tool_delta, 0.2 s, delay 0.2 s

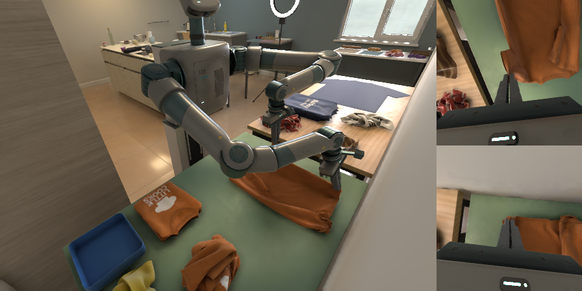R 467 629 581, 38 93 -1, -67 27 -69, 3. L 261 551 820, 13 99 7, -79 15 -60, 4. Base. Camera 699, -2 57 82, 100 4 0

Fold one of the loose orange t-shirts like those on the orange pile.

R504524487509499503498 L510555476505499488502 B500500500
